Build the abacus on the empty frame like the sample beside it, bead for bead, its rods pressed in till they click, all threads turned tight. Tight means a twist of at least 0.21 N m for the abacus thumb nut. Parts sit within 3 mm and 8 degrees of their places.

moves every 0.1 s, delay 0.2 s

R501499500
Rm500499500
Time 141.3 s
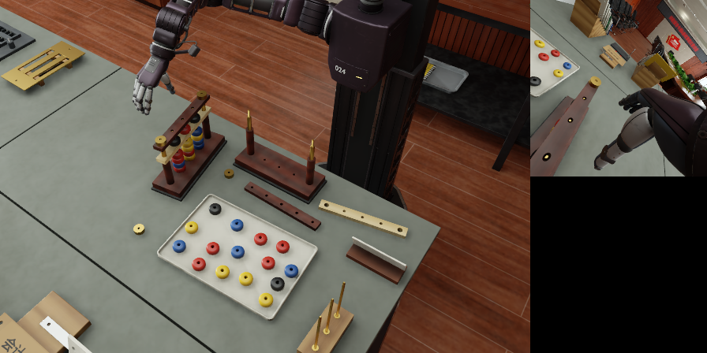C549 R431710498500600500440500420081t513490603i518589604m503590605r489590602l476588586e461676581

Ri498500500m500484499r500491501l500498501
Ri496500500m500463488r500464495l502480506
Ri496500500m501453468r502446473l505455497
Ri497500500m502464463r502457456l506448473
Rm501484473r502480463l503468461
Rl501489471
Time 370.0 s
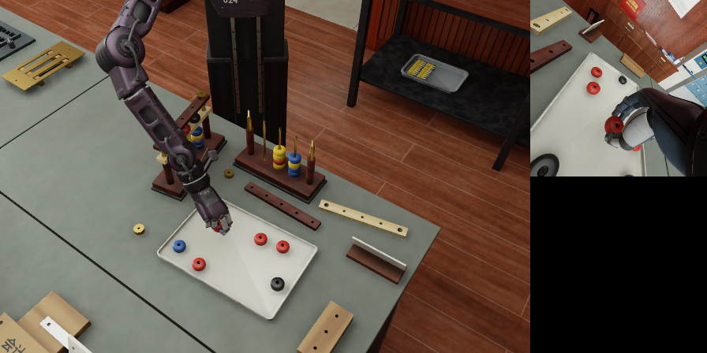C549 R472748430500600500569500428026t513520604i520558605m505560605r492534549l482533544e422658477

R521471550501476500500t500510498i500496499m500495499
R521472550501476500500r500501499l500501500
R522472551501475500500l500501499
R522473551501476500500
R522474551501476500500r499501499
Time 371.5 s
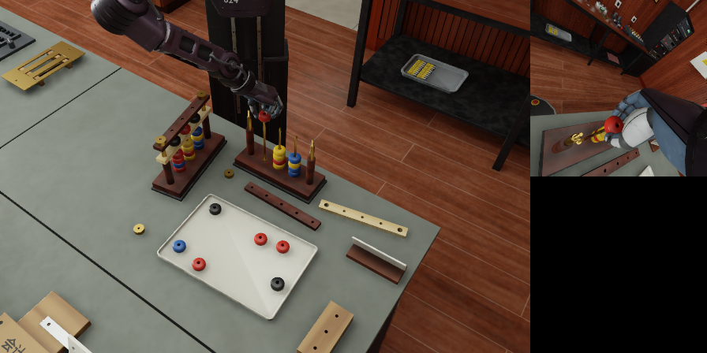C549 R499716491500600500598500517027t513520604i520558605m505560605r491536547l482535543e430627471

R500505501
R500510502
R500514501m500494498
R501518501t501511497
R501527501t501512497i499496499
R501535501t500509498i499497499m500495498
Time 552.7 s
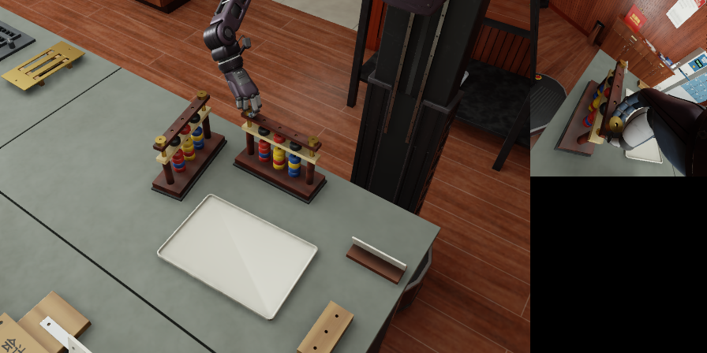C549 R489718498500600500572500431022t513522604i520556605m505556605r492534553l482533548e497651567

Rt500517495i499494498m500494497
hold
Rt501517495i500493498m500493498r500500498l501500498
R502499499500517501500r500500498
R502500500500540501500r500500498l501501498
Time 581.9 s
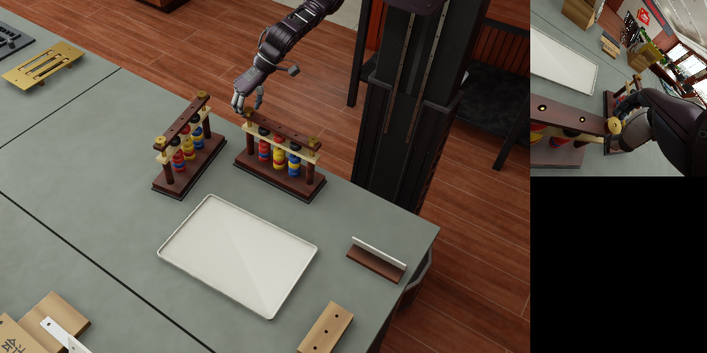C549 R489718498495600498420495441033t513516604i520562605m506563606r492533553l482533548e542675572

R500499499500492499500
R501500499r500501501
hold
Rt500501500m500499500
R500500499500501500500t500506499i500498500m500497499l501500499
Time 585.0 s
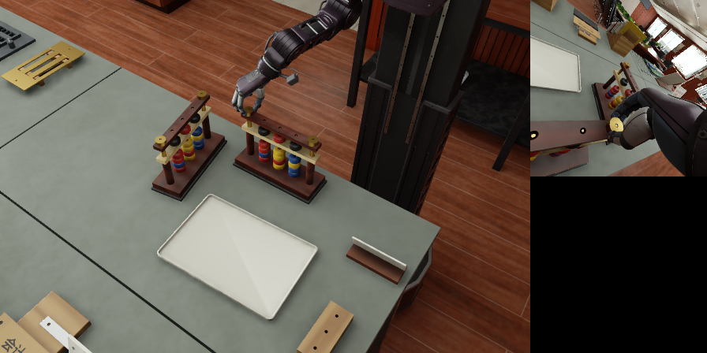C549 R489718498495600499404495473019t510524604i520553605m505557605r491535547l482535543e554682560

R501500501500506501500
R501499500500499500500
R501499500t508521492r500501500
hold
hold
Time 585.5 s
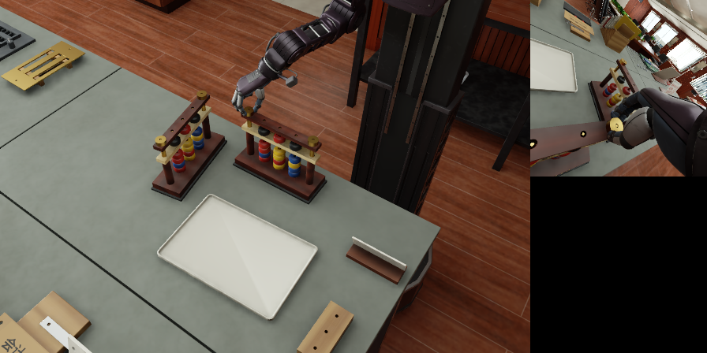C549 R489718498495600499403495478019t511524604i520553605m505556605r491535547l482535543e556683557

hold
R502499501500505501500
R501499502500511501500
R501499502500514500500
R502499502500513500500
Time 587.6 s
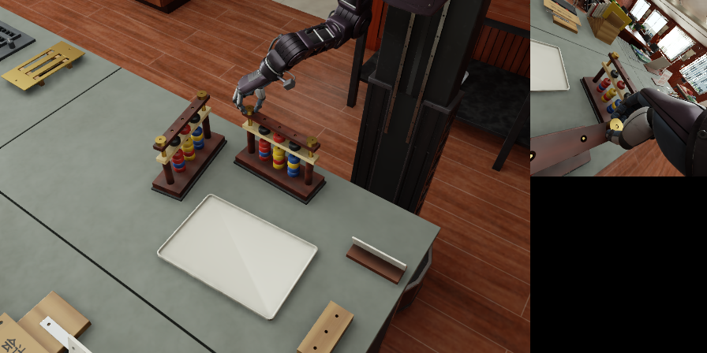C549 R489718499494600500401494486017t515523604i520552605m504555605r492536547l482535543e556683557

Rt497497500i500502500m500504500
Rt498495500i500504500m500506500
Rt498495500i500507500m501506500r500500501l500499503
Rm501503500r500498505
R500500499r500499504l500499505
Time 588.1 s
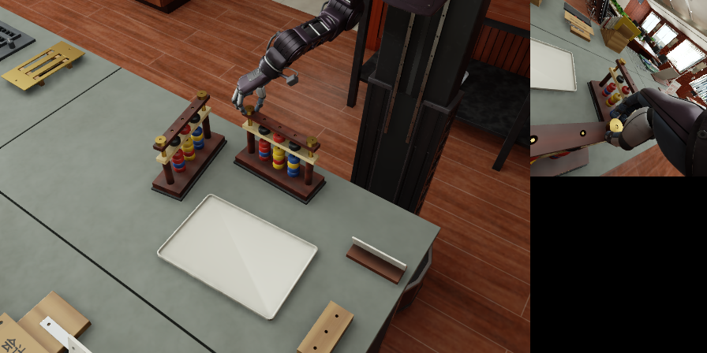C549 R490718499494600499402494479024t514520604i520555605m504559605r492536547l482535543e555682559

Rl500499502
Rr500498503l500500501
Rr500498503l501500501
hold
Rr500500501
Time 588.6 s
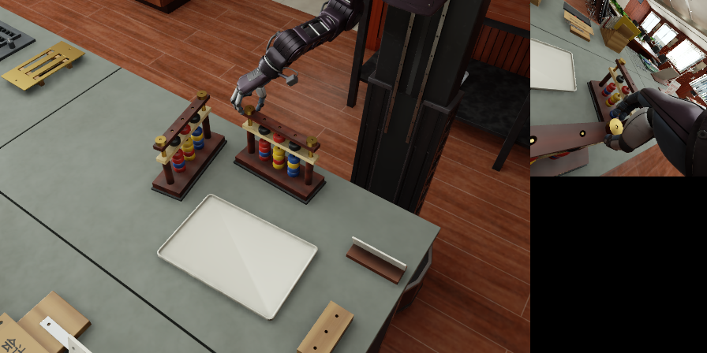C549 R489718499494600499402494479033t513517604i520561605m505562605r492534552l481533547e555682559

Rr500501501l500500501
Rl500500501
R500500499r500501501l500500501
Rl500500501
hold
R500500499
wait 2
R501499500500486500500i500501500
R501499502500472500500
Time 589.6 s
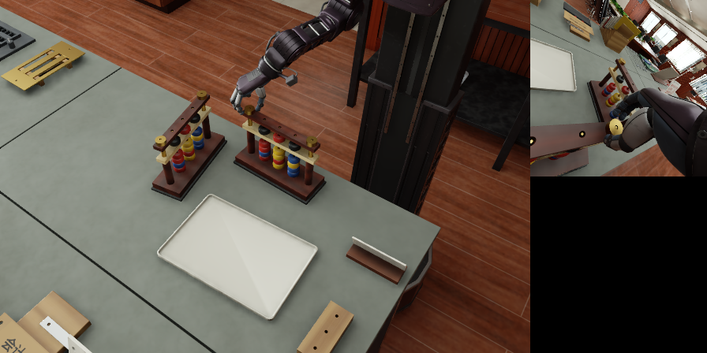C549 R489718499494600499402494479033t513516604i520561605m505562605r492534555l482533549e555682558

R501500503500466500500
R501500502500466499500
R501500500500466499500e449464536
R501499499500468500500
R501499499500479500500
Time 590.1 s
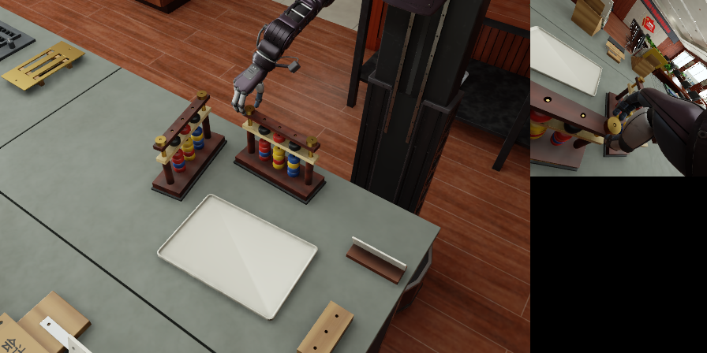C549 R489718500496600497424495435033t513516604i520562605m505562605r492534555l482533549e542673575

R501500499
hold
hold
hold
hold
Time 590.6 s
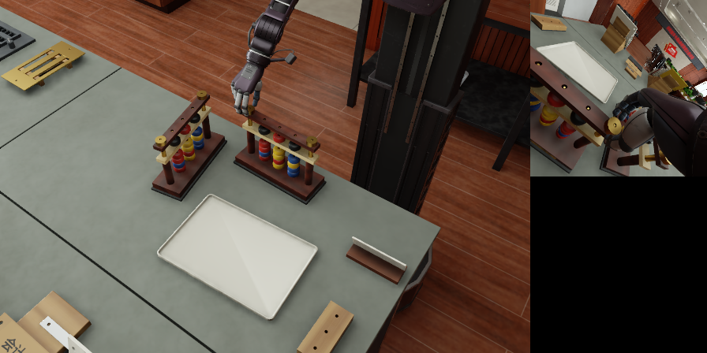C549 R489718500496600496442495418033t513516604i520562605m505562605r492534555l482533549e528663582

R500501499500501500500t500503500i500499500m500499500
Rt501510498i499496499m500496499r500500498l500500499
R501500499500501500500t500510500i500490500m500490500r499500500l500499501
R501500499t500504499i500498500m500498500r499500500
Rt501511497i500497499m500497498r500500499l501500499
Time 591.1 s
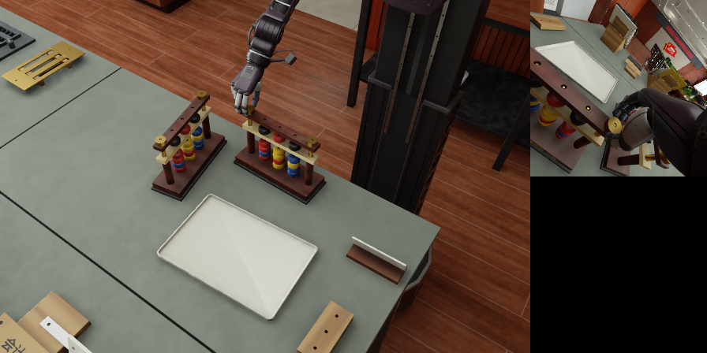C549 R489718500496600496442495419026t513521604i520560605m505560605r492534555l482533549e528663582

Rt502520493i499494497m500494496r501500497
Ri499492498m500493497
R500499498500501500500t502520493i499491498m500491497r500500498l501500498
R500499498500508500500i499491498m500490497r500500498
R500499498500515500500t501520493i498490498r500500498l500500498
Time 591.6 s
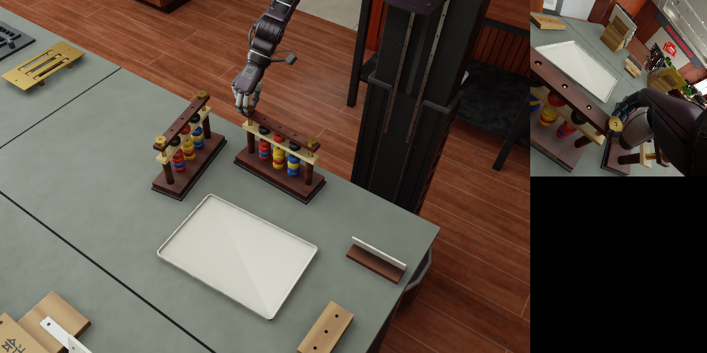C549 R490718500497600496441495419020t513524603i520556604m505557604r492534553l482533548e529663582

R500499498500518500500t502521493r500500498l500500498
R500500498500518501500r500500498
R499500499500518501500
R499500499500518500500t507522492i499493497m499489496r500501498l500501498
R499500500501514500500
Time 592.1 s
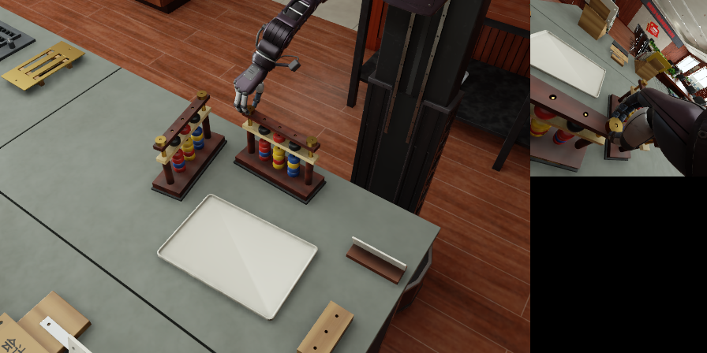C549 R490718499495600497422494438019t509524604i520554605m506557604r492534550l482533545e539671577

R499500500501510500500t511522493i499494498
R499500500500507500500
R500500500500497500500t513522492r499501499l500501499
R500500499
hold
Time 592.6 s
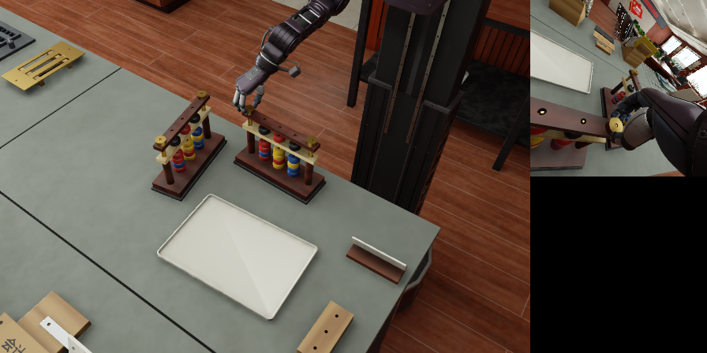C549 R490718499495600497413495451019t508525603i521554604m505557605r492535548l482534543e547676570

Rt512522492i497492498r500501499
hold
R500500498500503500500
R499500499500508500500t513522492
R499500499500510500500
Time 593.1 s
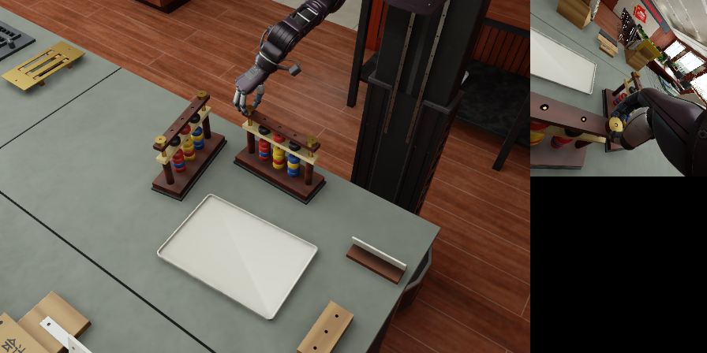C549 R490718499495600497414495449019t509524604i521554605m505557605r492536547l482535543e546676571

hold
hold
Rt511518494i498493498m499490497
Rt504507498i499498499m500496499
Rt500499500i500501500m500501500
Rt500497500i500503500m501503500
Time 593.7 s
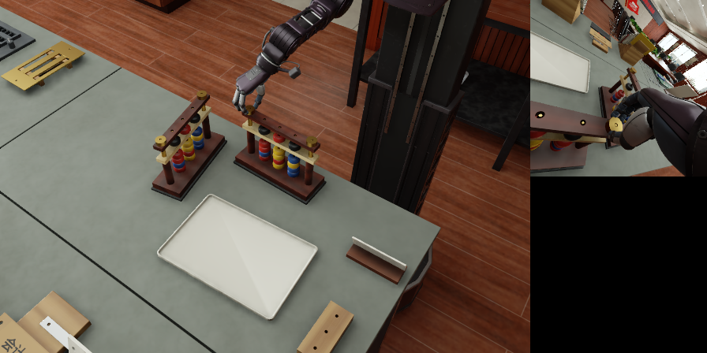C549 R490718499495600497410495457019t510524604i521554605m505557605r492536547l482535543e549678568

Rt500496500i500505500m500505500
Rt502495500i499506500r500500501l500499501
Rt503495500i499504500m500502500r500498505l500498505
Rt502498500r500499504l500499503
Rr500499506l500499502
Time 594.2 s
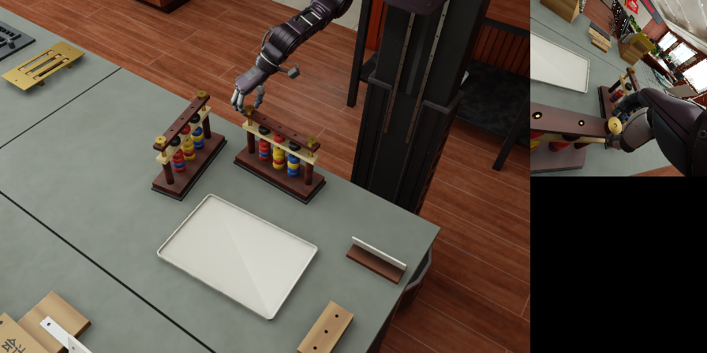C549 R489718500495600498410495458031t510518604i521561605m505562605r492536547l482534543e549678568

Rl501499502
Rr500499504l501499503
Rr500500502l501499502
Rl500500502
R501498499t501498500i500502500m500502500
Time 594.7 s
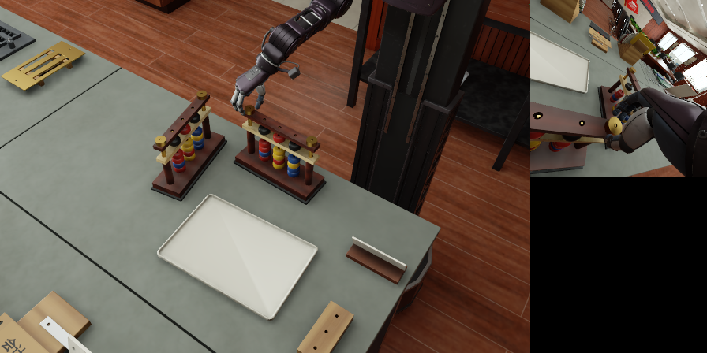C549 R489718499495600498410495458032t512517604i520561605m505562605r492534555l482532549e549678568

R500487499502500498500
R500473499503499496500
R500465499502490496500
R502465499501479498500t500495500i500505500m500505500
R505467500500472500500t500483500i500517500m500517500
R508468501500470500500t500479501i499519501m500521501e457462533
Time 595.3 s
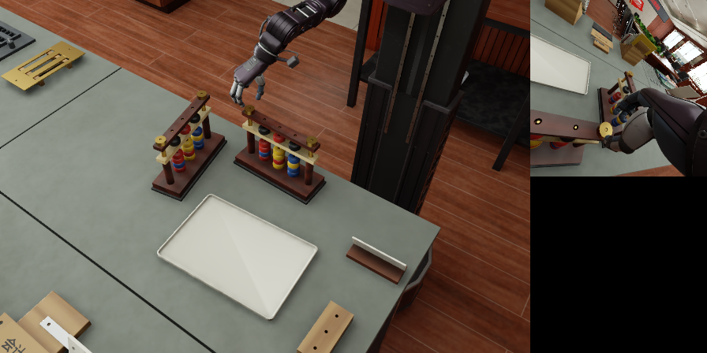C549 R490709499499600500412499453036t513515604i520563605m505564605r492534555l482532550e543677569

R510469501500470500500t500483500m500516500e452452534
R512470501500470499500i500508500
R513473501500473499500
R512478501500479499500
R509487500500488500500
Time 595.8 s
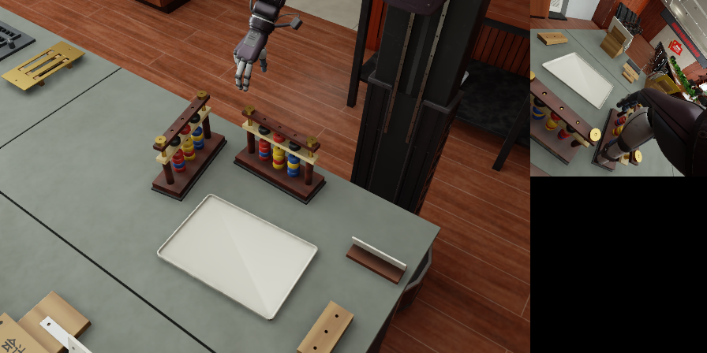C549 R493692500499600500448500415078t513494604i520584606m505585606r492534555l482532550e522657585

R504495499
hold
hold
hold
hold
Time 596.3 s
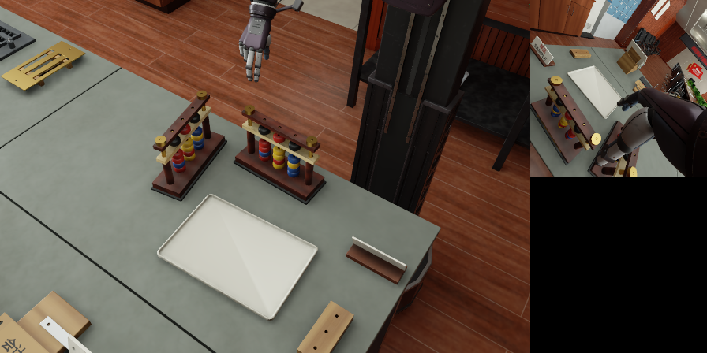C549 R497686501500600500466500406080t513493604i520586605m505586605r492534555l482532550e516648588

hold
hold
hold
hold
hold
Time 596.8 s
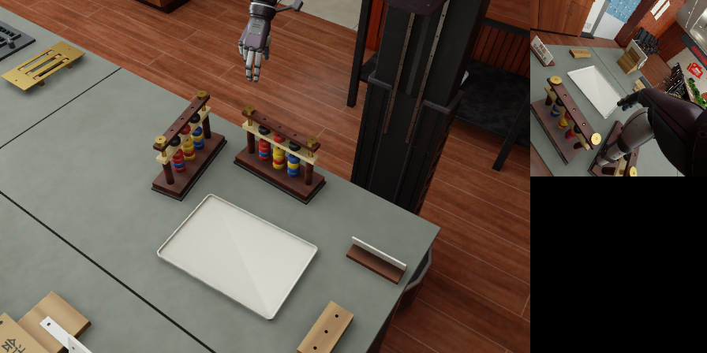C549 R497686501500600500466500406080t513493604i520586605m505586605r492534555l482532550e516648588

hold
